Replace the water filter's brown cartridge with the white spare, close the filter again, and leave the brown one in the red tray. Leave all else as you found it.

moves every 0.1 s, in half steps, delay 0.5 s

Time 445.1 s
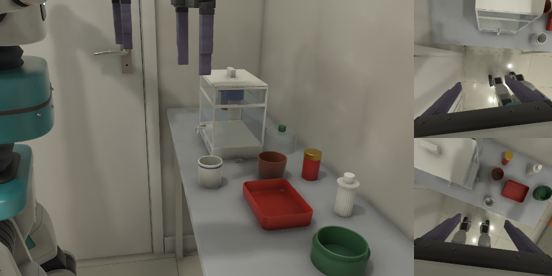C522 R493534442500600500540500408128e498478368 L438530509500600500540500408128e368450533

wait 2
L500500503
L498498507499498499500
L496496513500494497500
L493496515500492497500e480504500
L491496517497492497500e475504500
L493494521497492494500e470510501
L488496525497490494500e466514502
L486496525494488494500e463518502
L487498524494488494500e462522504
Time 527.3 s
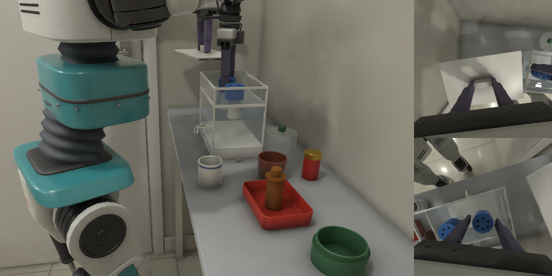C522 R517560517500600500524500597072e533484444 L497540572500600500542500409049e422474561

R508452438500494500540 L522500433500506500500
R516474403500492500540 L531500408500510500500
R519486388500492502540 L536500395500512500500
R518492381500492502540 L535500389500512500500e542484476
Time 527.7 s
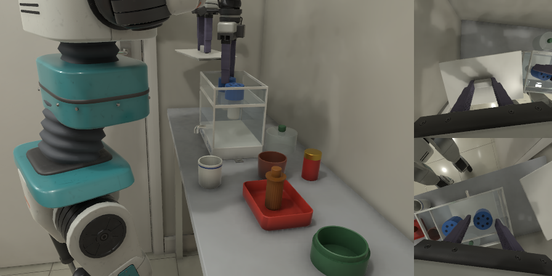C522 R517554517500600500524500597072e533482444 L497540571500600500541500409049e422474561

R516494381498492502537 L535502389500512500500e547482471
R516494381498490502500 L535500387498512500500
R518494381498490500500 L537500387498512500500
R519494379498492500500e508500381 L537502391500510500500
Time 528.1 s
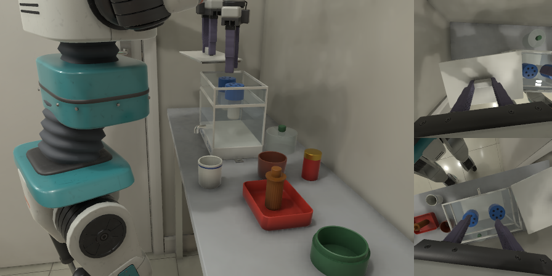C522 R519545505501600501520499598072e539475432 L501540558500600500537500407049e426473559

R516494381498492502500 L533500399500510498500
R515494389498490502500 L526502413498510498500
R513496405498492502500 L519508437498506500500
R511496427498494500500 L514516460498504500500
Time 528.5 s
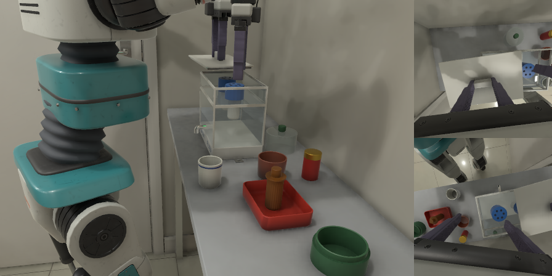C522 R523543475500600501513499599128e548474407 L510541530500600500527500404049e437470553

R508498453 L508520481e513502488
R503500474496498501500 L501516494
R502500490 L500508500
hold
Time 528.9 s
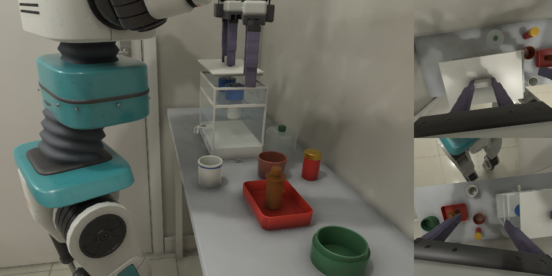C522 R527541451500600502506498600128e548476381 L517541509500600500520500402049e449469544

R500500498500500500500
hold
hold
L500498500
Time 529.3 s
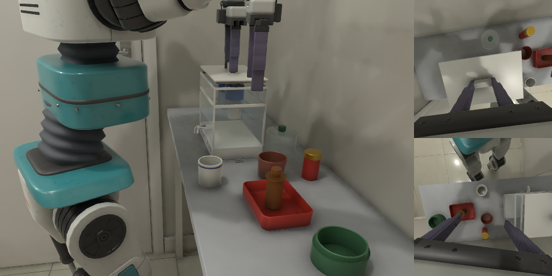C522 R528541442500600501504499600128e545480368 L518545505500600500519500402049e452470541

hold
hold
R498500502
hold
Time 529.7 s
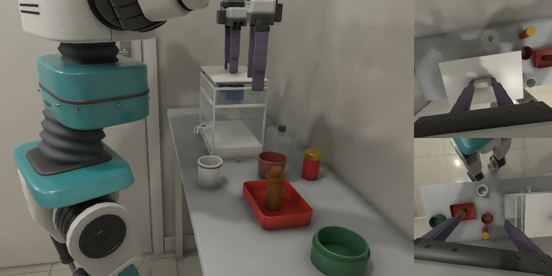C522 R528541441500600500504500600128e545480368 L518545505500600500519500402049e452470541

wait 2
L500504500502500500500
L500508500
L500510500
L498512500
L498510500
L500508500
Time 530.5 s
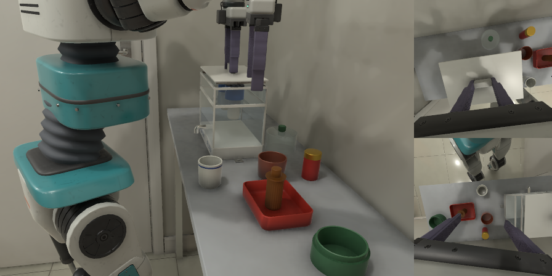C522 R528541441500600500504500600128e545480368 L518545505501600500519500402049e452470541

hold
hold
L500502500500500500525
hold
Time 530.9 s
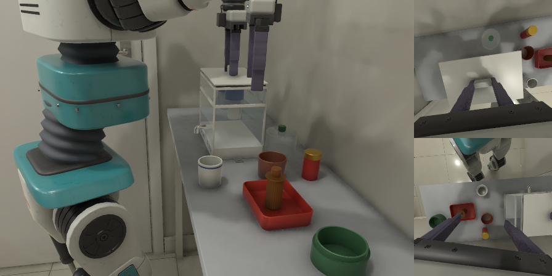C522 R528541441500600500504500600128e545480368 L518548505500600501519501402049e453471541

hold
hold
L500502500
hold
L500498500500500500540
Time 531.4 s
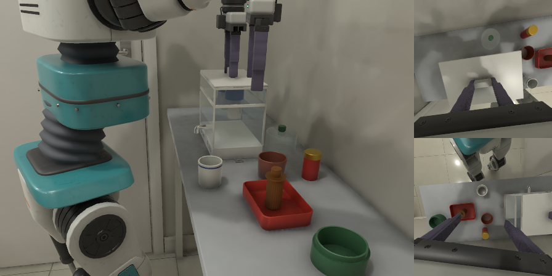C522 R528541441500600500504500600128e545480368 L518549505500600500519500402049e453471541

L500486500500500500540
L500472500500500502533
L500448500
L500430500
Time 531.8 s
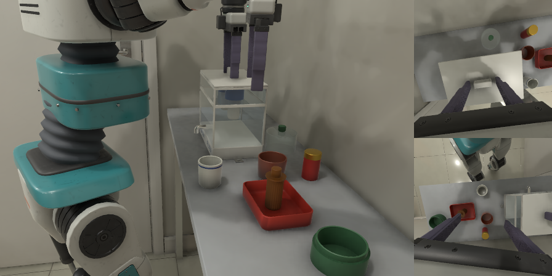C522 R528541441500600500504500600128e545480368 L518549505500600500519500402074e453471541

L500426500
L500434500
L500454498
L500472498
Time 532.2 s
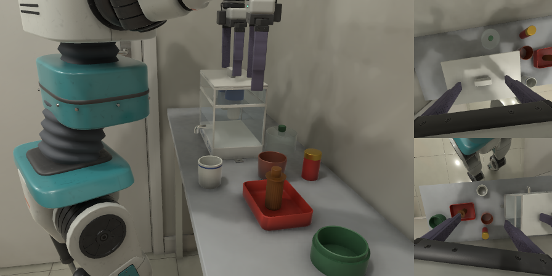C522 R528541441500600500504500600128e545480368 L518545505500600500519500402128e453470541

L500488500
hold
hold
hold
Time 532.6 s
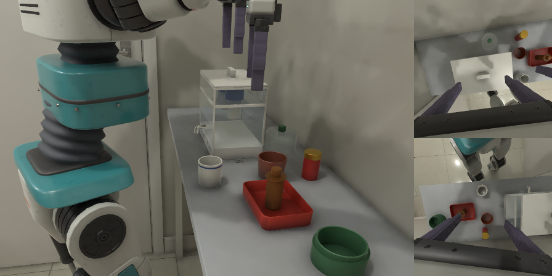C522 R528541441500600500504500600128e545480368 L518529505500600500519500402128e451464539

hold
hold
hold
hold
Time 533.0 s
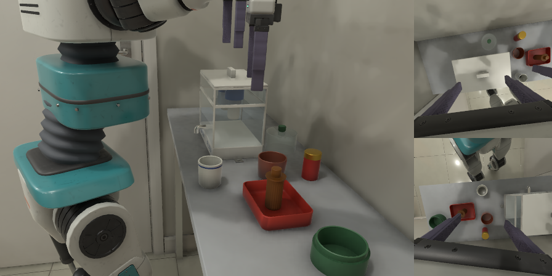C522 R528541441500600500504500600128e545480368 L518527505500600500519500402128e451463538

hold
hold
hold
hold
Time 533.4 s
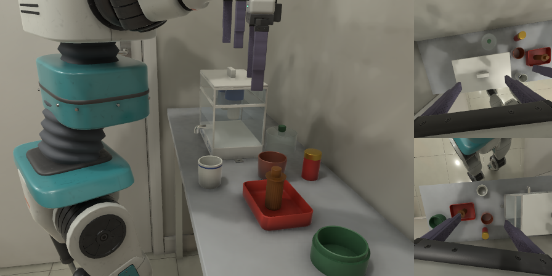C522 R528541441500600500504500600128e545480368 L518527505500600500519500402128e451463538

hold
hold
hold
hold
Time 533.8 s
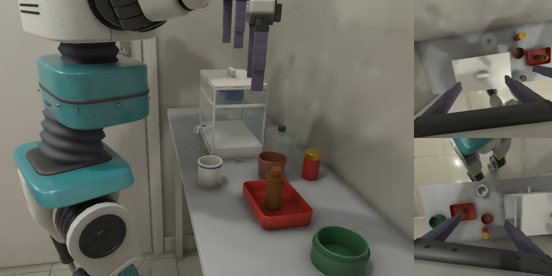C522 R528541441500600500504500600128e545480368 L518527505500600500519500402128e451463538

done
